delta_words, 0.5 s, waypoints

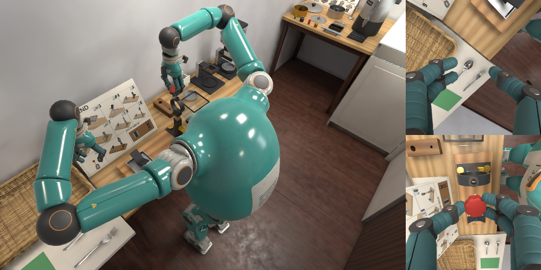R -98 704 792, -1 100 0, 74 0 -68, 22, tips 0 -19 145, 12 20 146, -12 21 146. L -365 756 480, 0 100 1, 100 0 -9, 44, tips 0 31 146, 12 -30 147, -12 -30 147. Base. Camera 1059, 3 79 62, 100 -4 0

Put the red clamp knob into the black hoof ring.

R right 15 down 8 away 16 tipaway 0 close 15t500521491i500483494m500483494 L right 0 close 1t500500500i500500500m500500500 B500500500
